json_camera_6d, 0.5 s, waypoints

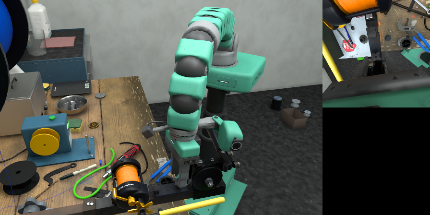R 45 178 708, -5 91 41, -31 -40 86, 44. Camera 736, 0 -85 -53
{"arm": {"position": [0.045, 0.178, 0.708], "rotation": [-0.948, 0.082, -0.306, -0.313, -0.401, 0.861], "gripper": 0.044}}

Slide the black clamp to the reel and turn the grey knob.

{"arm": {"position": [0.045, 0.191, 0.715], "rotation": [-0.948, 0.085, -0.306, -0.313, -0.402, 0.860], "gripper": 0.021}}
